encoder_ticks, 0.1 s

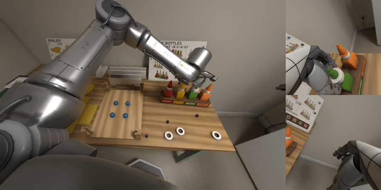R joints 53 105 -43 108 -87 59 -155, 539 -438 247, 0 0 -100, 100 0 0, 104, tips 9 -10 133, 25 112 135, 6 113 135, -11 113 131. L joints 105 29 -101 106 59 -50 85, 621 -135 131, -1 0 -100, -86 51 1, 44, tips 14 -21 134, 26 -80 136, 6 -81 135, -11 -44 70. Torso joints 695. Base. Camera 130 24 531, 62 22 -75, 33 -94 0
2651,3244,1553,3271,1060,2721,281,104,9,-10,133,25,112,135,6,113,135,-11,113,131,3239,2382,899,3249,2721,1484,3017,44,14,-21,134,26,-80,136,6,-81,135,-11,-44,70,695,0,0,2048

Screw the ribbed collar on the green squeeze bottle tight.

2651,3244,1554,3270,1062,2722,280,104,9,-10,133,25,112,135,7,113,135,-11,113,131,3267,2312,908,3227,2766,1274,3292,43,14,-20,134,27,-80,136,6,-80,135,-11,-44,71,693,0,0,2048
